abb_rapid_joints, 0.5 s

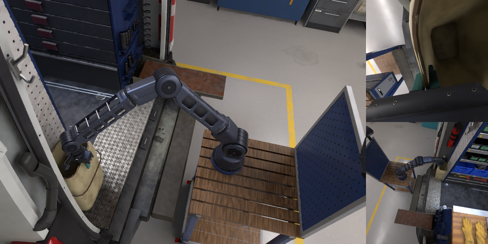R joints 0 43 35 83 -22 67 -53, 877 219 993, -12 0 -99, 99 0 -12, 10. Camera 373 756 2241, 5 -60 -80, -98 -19 9
MoveAbsJ [0.4,43.3,34.6,83.4,-21.5,66.9,-52.6], vmax, fine, tool0;
g_MoveTo 9.9;

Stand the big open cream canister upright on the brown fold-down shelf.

MoveAbsJ [0.8,39.4,35.5,81.7,-20.4,71.0,-53.2], vmax, fine, tool0;
g_MoveTo 0.0;
